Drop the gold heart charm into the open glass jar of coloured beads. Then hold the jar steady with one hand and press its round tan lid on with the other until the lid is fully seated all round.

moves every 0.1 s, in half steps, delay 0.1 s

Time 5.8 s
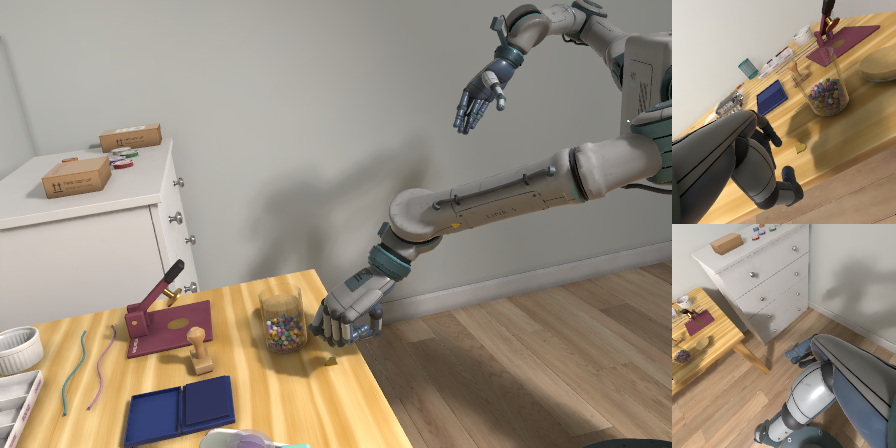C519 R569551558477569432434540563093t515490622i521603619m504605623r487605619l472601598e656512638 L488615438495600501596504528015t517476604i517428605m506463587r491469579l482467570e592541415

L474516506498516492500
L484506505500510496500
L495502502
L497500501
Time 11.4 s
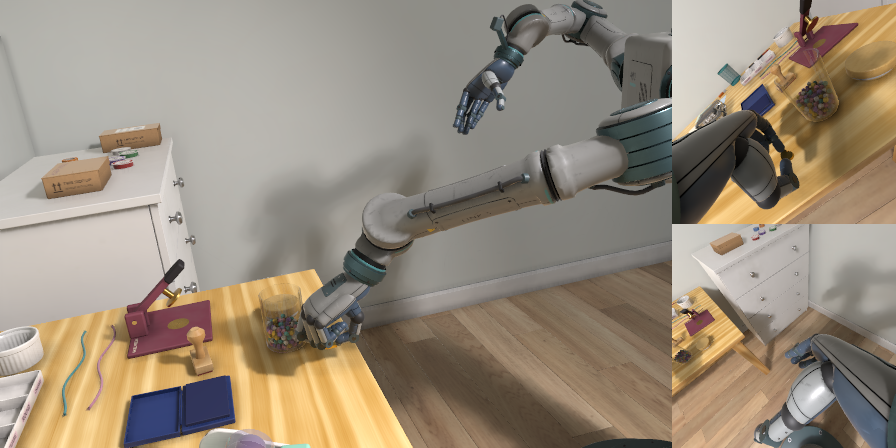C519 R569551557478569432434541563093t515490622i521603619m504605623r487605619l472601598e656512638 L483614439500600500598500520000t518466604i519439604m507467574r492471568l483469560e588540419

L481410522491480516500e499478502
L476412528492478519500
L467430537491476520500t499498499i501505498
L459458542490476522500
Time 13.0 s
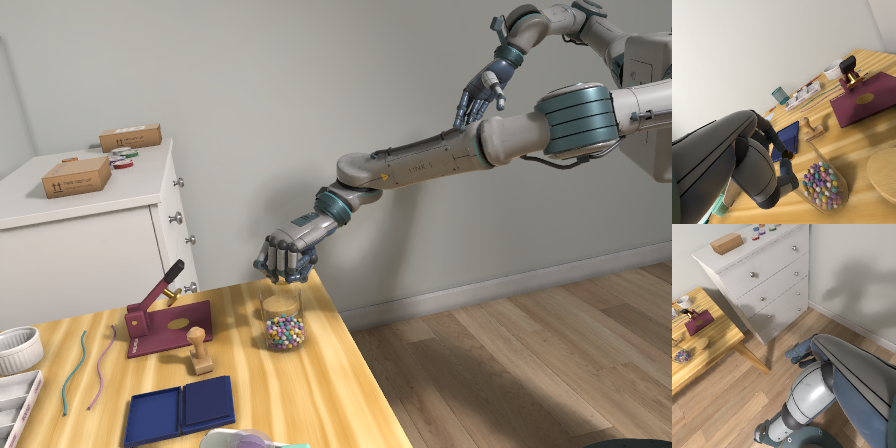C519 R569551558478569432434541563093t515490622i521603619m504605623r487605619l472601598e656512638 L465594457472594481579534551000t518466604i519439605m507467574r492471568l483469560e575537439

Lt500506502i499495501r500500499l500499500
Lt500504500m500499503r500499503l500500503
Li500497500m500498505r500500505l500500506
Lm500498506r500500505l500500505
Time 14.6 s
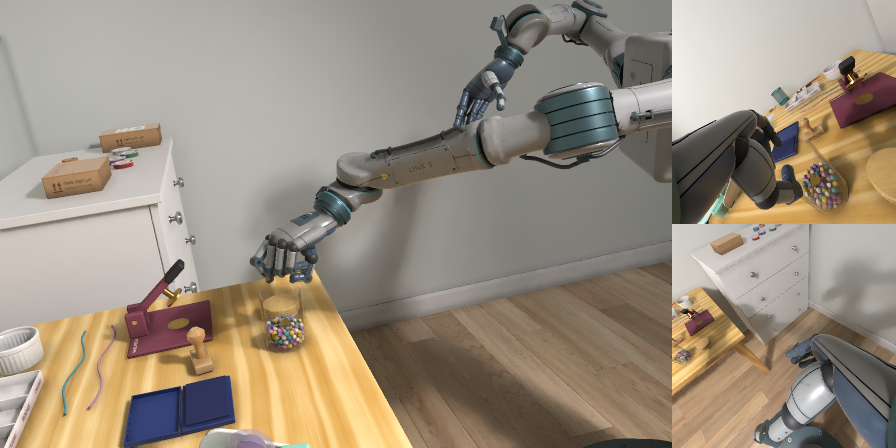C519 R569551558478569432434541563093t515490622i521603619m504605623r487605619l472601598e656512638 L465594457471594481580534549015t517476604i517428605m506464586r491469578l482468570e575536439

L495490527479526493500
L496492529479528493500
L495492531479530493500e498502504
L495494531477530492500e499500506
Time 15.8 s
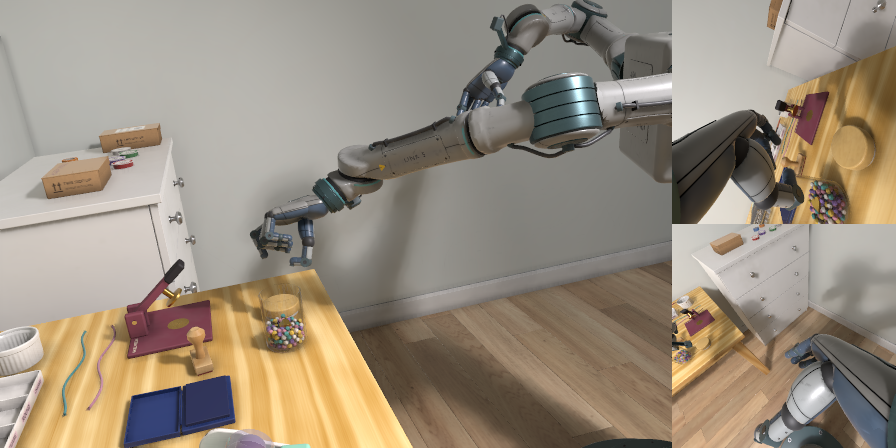C519 R569551558477569432434541563093t515490622i521603619m504605623r487605619l472601598e656512638 L461592476466581453593524473019t517479605i517425605m507464587r491469578l481468570e572534447

L498514521479530493500
L497524523479528493500
L496536528479528493500
L496548525479528493500e493510530
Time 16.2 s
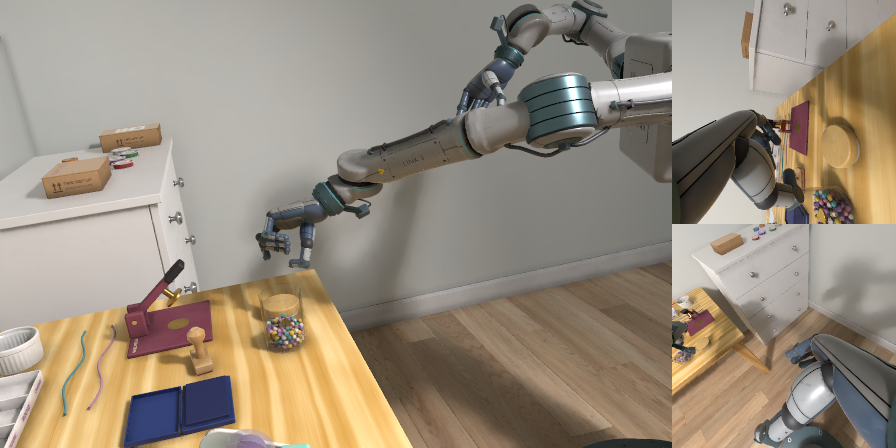C519 R569551557477569432434540563093t515490622i521603619m504605623r487605619l472601598e656512638 L461595480460576449587514453019t517479605i517425605m507464587r491469578l481468570e571534449

L498552521480526494500e493506535
L500542513484518496500e493506530
L501528507490512497500e497504519
L499512502496506498500
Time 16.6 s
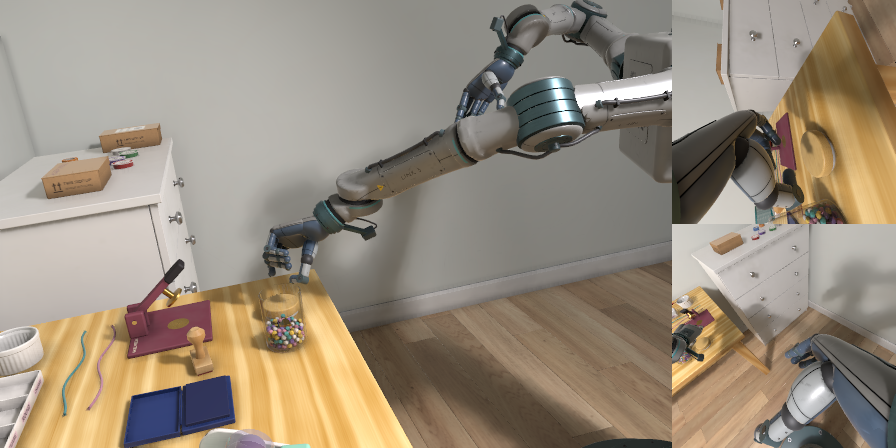C519 R569551558478569432434541563093t515490622i521603619m504605623r487605619l472601598e656512638 L460606484453570445577501436019t517479605i517425605m507464587r491469578l481468570e570536456

hold
hold
hold
hold
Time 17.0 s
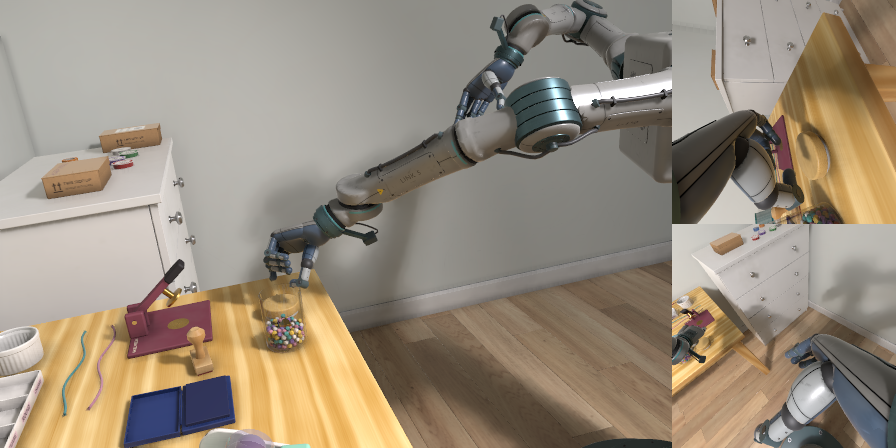C519 R569551557478569432434541563093t515490622i521603619m504605623r487605619l472601598e656512638 L460606485453569446575500434019t517479605i517425605m507464587r491469578l481468570e570537457

hold
Lt500503503i500496505m499498503r500500501
Lt501510511i500487512m498488519r499497513l500499505
Lt501520515i502478513m498461534r497480534l498491522
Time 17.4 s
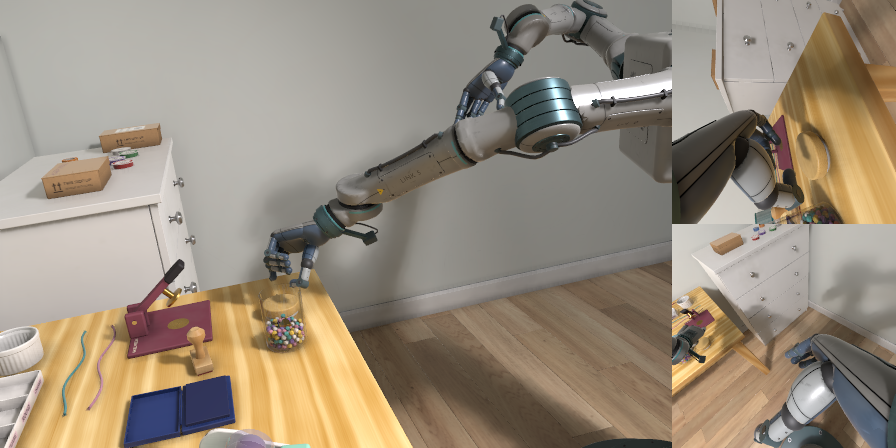C519 R569551558478569432434541563093t515490622i521603619m504605623r487605619l472601598e656512638 L460606485453570446576500435020t517480605i517424606m506464587r491469578l481468570e570537457

Lt499525513i503477508m498440531r497445541l492461534
Lt498521506i505485502m498450517r498434527l490442525
Lt498512502i503494500m501470504r499449508l492443506
Li502498500m501486499r500475497l498470496
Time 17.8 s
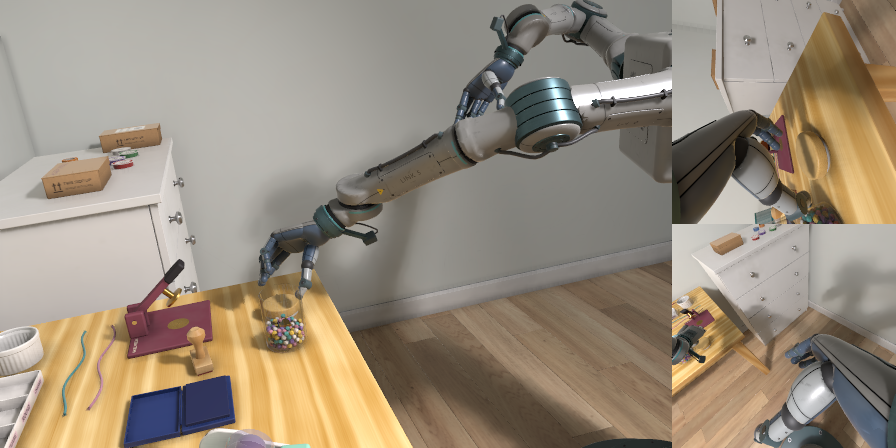C519 R569551558478569432434541563093t515490622i521603619m504605623r487605619l472601598e656512638 L460606485453570446576500435091t516507622i520397619m503405624r488411623l472423606e570537457

Lr500490497l501487495
Lt499501500m500496499l501496498
hold
Ll500498499
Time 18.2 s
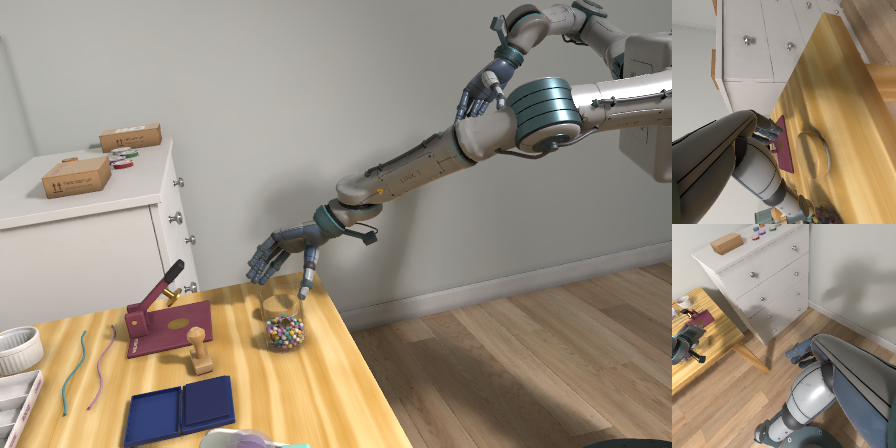C519 R569551558478569432434541563093t515490622i521603619m504605623r487605619l472601598e656512638 L460606485453570446576500435093t515510622i521397619m504396623r488395619l472402600e570537457

hold
hold
Ll500499500
hold
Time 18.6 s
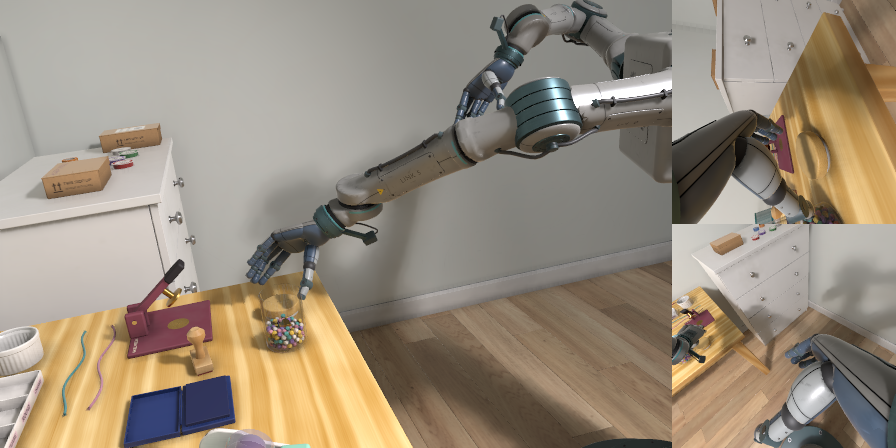C519 R569551558478569432434541563093t515490622i521603619m504605623r487605619l472601598e656512638 L460606485453570446576500435093t515511622i521397619m504395623r488395619l472400599e570537457

Ll500499499
Lt500497500i500502501m500502500r500502500l500501500
L499512502t500493501i500503501r500505500l500503502
L499528502t500499500i500501500m500501500r500503500l499500500e498508517
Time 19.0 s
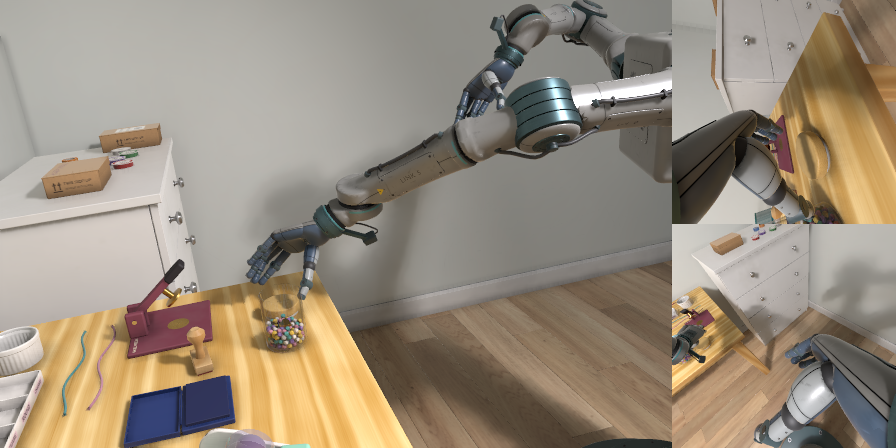C519 R569551558478569432434541563093t515490622i521603619m504605623r487605619l472601598e656512638 L460606485453570446576500435093t515510622i521397619m504396623r488395619l472399599e570537457

L499534502t500494501i500503501m500502500r500503500l500502501e498510521
L496530503t501479502i500510503m500507501r500501500e498514521
L499526502t500499499i500502501m500503500e498514517
L500524500t500492500i500503501m500504500e500512513
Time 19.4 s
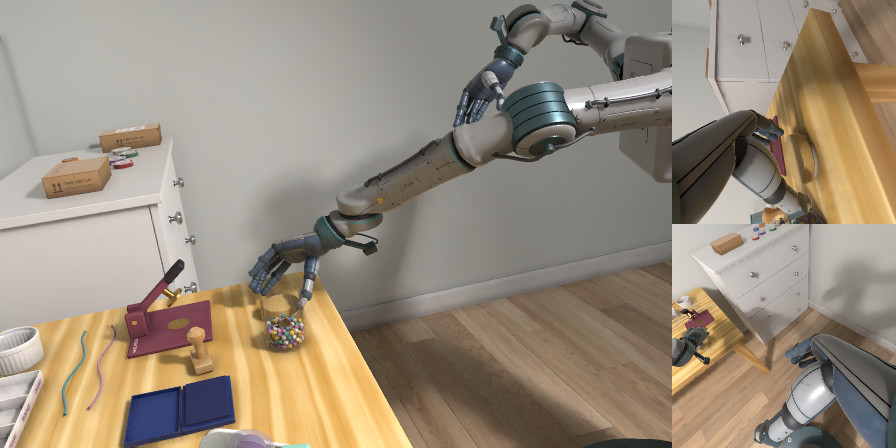C519 R569551558478569432434541563093t515490622i521603619m504605623r487605619l472601598e656512638 L459613485453570446576500434085t515500624i521402621m504399623r488399619l472402600e569539461

R500500500 L500516500t500510498i500496499m500499500l500501501
L500508500t500507499m500499500
Ll500499500
hold
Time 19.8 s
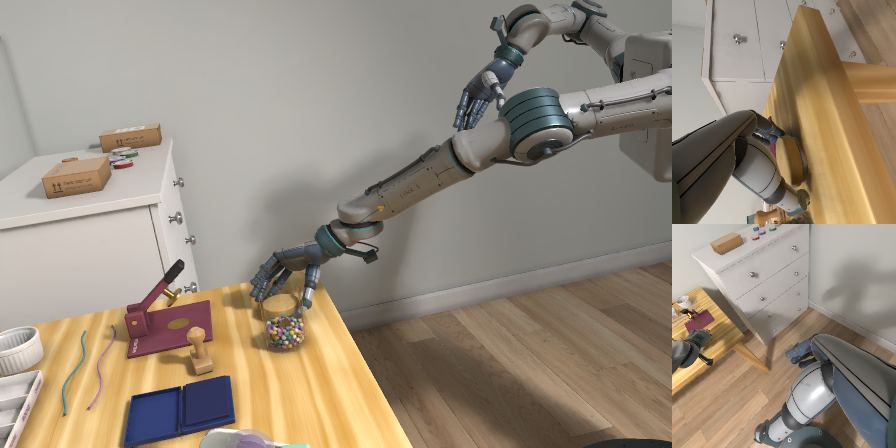C519 R568551558478569432434541563093t515490622i521603619m504605623r487605619l472601598e656512638 L459616485453570446576500434085t515502623i521402621m504401623r488400619l472403601e569541462

hold
hold
hold
hold
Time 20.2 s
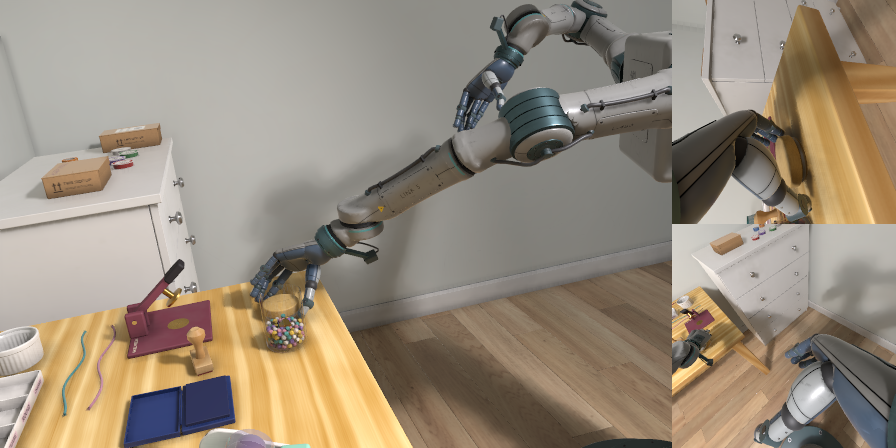C519 R568551558478569432434541563093t515490622i521603619m504605623r487605619l472601598e656512638 L459616485453570446576500434089t515505622i521401621m504400623r488400619l472402600e569541462

hold
hold
hold
hold
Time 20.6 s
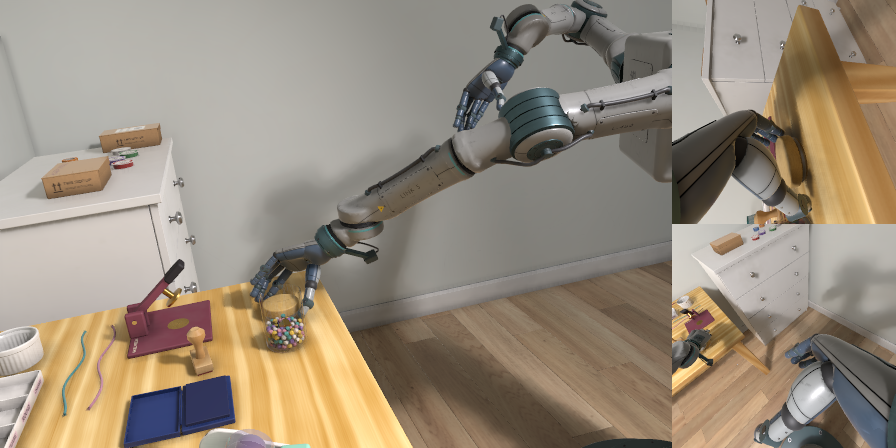C519 R568551558478569432434541563093t515490622i521603619m504605623r487605619l472601598e656512638 L459616485453570446576500434089t515505622i521401621m504400623r488400619l472402600e569541462

hold
Lt500494500i500507502m500506500r500507500l500505502
Lt500489500i500511503m500511500r500512500l500509504
Lt500489500i500511502m500511500r500512500
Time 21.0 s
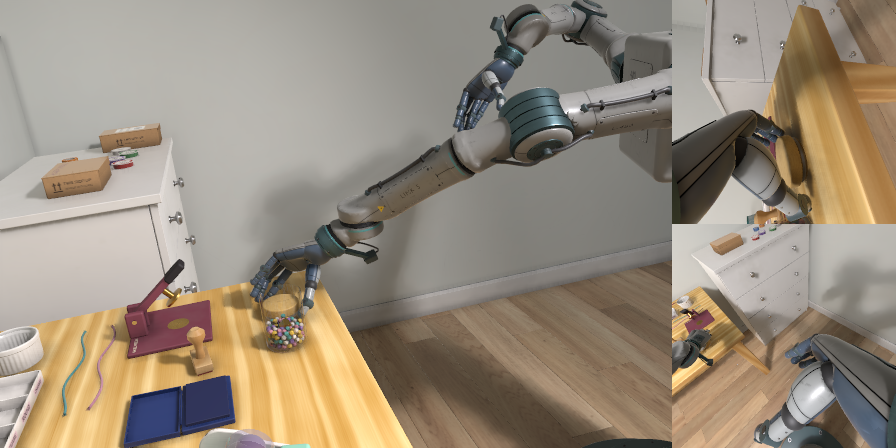C519 R568551558478569432434541563093t515490622i521603619m504605623r487605619l472601598e656512638 L459616485453570446576500434086t515504622i521403621m504402623r488401619l472403601e569541462

Lt500490500i500512501m500511500r500512500l500506502
Lt500491499i500512500m500512499r500512500l501508503
Lt500496500i500503500m500501499r500504500l501505502
Lt501478498i499508500m500502499
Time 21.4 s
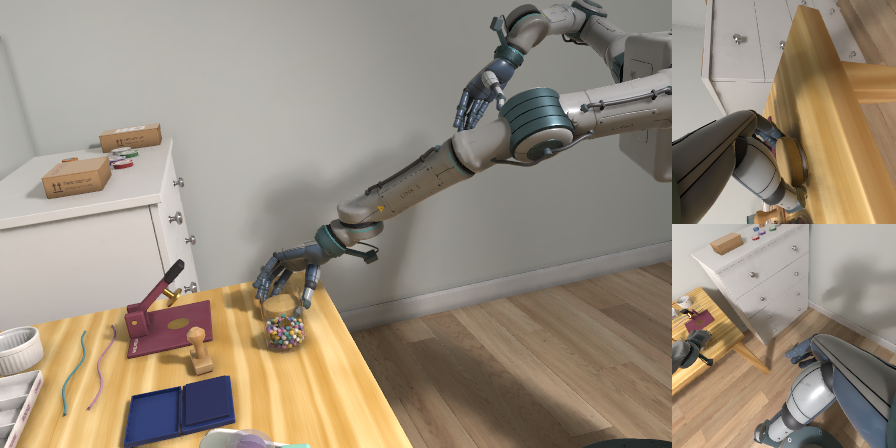C519 R568551558478569432434541563093t515490622i521603619m504605623r487605619l472601598e656512638 L459616485453570446576500434064t515494622i521416623m504415623r488417620l472413605e569541462

Lt503462493i499516500m500505499
Lt503460491i499521499m500510499
Lt504460489i499529497m500516498r500503500l500504501
Lm501518498r500505500l500505501
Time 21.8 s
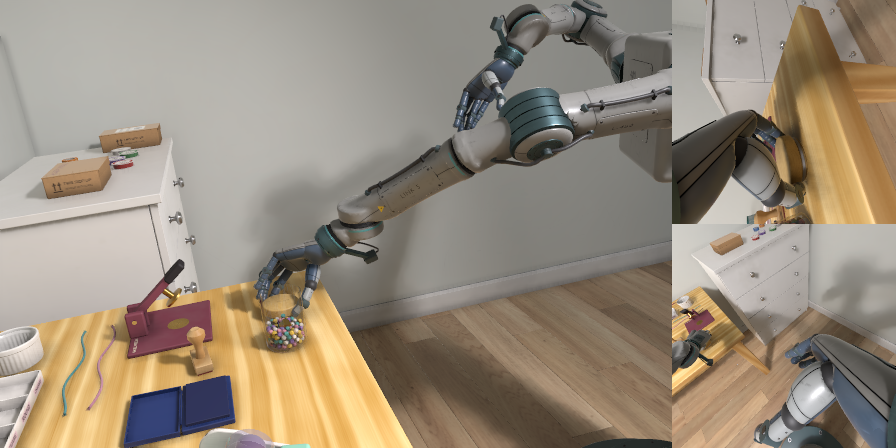C519 R569551558478569432434541563093t515490622i521603619m504605623r487605619l472601598e656512638 L459616485453570446576500434062t515490622i521412623m504412623r488418620l473416606e569541462

Li499530497
Lt503460488m501516497
hold
L500500500
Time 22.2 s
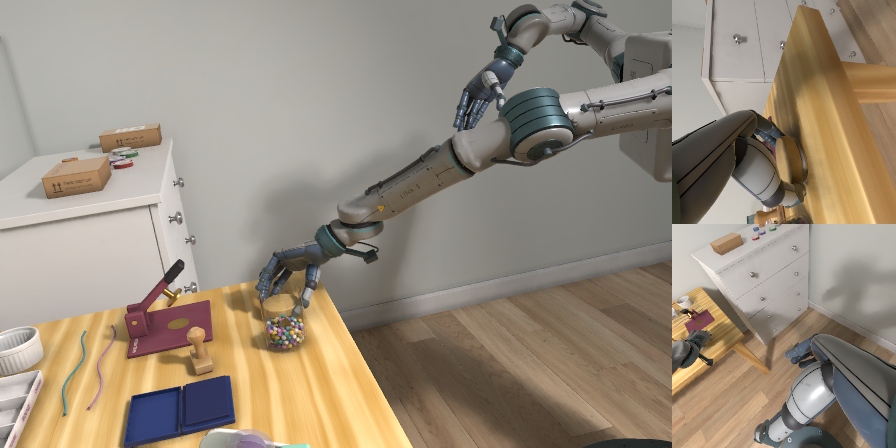C519 R569551558478569432434541563093t515490622i521603619m504605623r487605619l472601598e656512638 L459616485453570446576500434062t515491623i521414623m504414623r488422620l473421607e569541462

hold
hold
L500492500
L500478500
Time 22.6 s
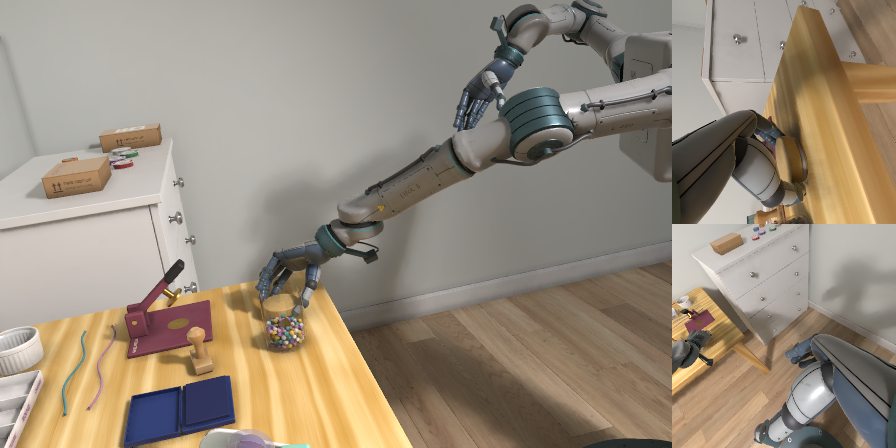C519 R569551558477569432434541563093t515490622i521603619m504605623r487605619l472601598e656512638 L459616485453570446576500434062t515490623i521414623m504414623r488422620l473421607e569541462

L499456502500498500500
L499440502500494500500
L498424504500490500500
L500410504498488499500
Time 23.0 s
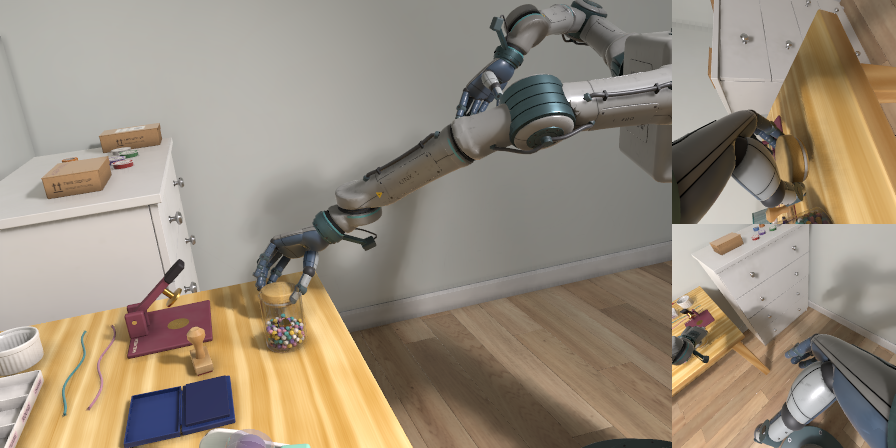C519 R568551558478569432434541563093t515490622i521603619m504605623r487605619l472601598e656512638 L459605485454570444577500437061t515490623i521413623m504414623r488422620l473421607e569532461

L500414491498486499500
L504430468501482498500
L508458443501478498500
L509486428500478500500
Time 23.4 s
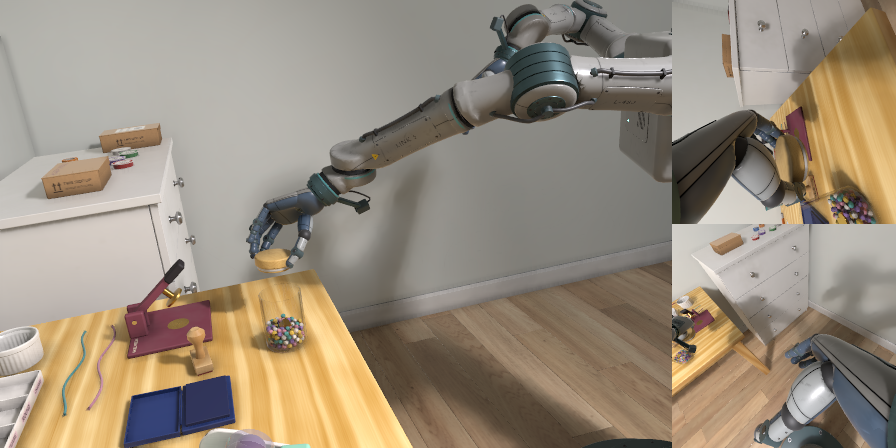C519 R569551558478569431434541563093t515490622i521603619m504605623r487605619l472601598e656512638 L459590482460570440583500445061t515490623i521413623m504414623r488422620l473421607e570524460

L511504424500480500500
L509506423500480500500
L510506435500482500500e503504474
L507506454498486499500
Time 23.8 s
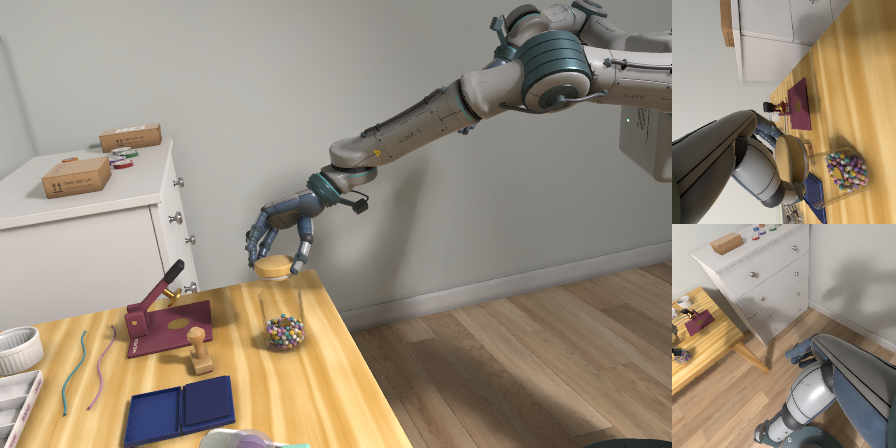C519 R568551558478569432434541563093t515490622i521603619m504605623r487605619l472601598e656512638 L462589466470570435591500459061t515490623i521413623m504414623r488422620l473421607e572521454

L504504472498492499500
hold
L501500498
hold
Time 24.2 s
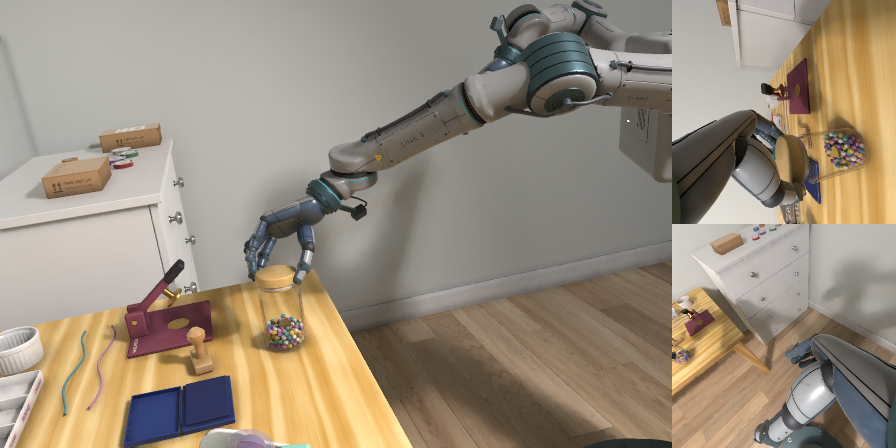C519 R568551558478569432434541563093t515490622i521603619m504605623r487605619l472601598e656512638 L463589459475570433594500465061t515490623i521413623m504414623r488422620l473421607e572522451

hold
hold
hold
hold
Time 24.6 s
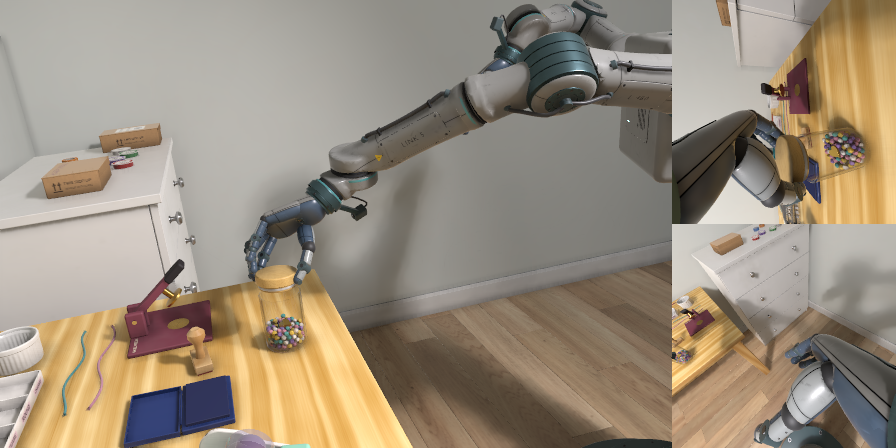C519 R568551558478569432434541563093t515490622i521603619m504605623r487605619l472601598e656512638 L463589459475569433594500465061t515490623i521413623m504414623r488422620l473421607e572522451

hold
L499504497496500507500
L497508494495500513500
L497510496495500513500m500514498
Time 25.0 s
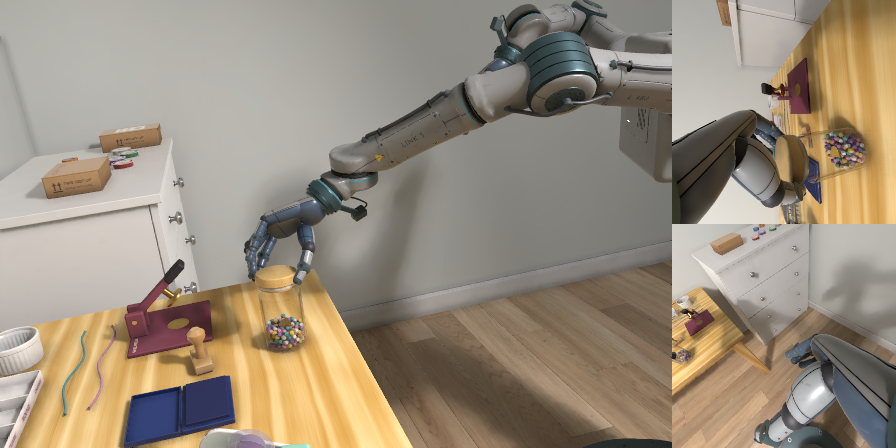C519 R569551558478569432434541563093t515490622i521603619m504605623r487605619l472601598e656512638 L463590459473568432594501465061t515490623i521413623m504414623r488422620l473421607e572522451

L498510499495500509500
L500512500
L500510500
L504506502
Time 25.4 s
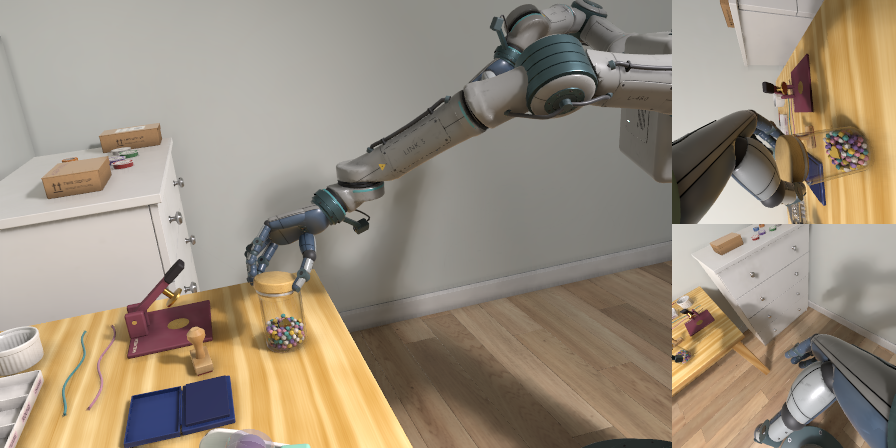C519 R568551558478569432434541563093t515490622i521603619m504605623r487605619l472601598e656512638 L463592458469564430593506464061t515490623i521413623m503414623r488422620l473421607e572523452

L505504503
L505502503501500498500
L502502501503500495500
L497500501507500490500
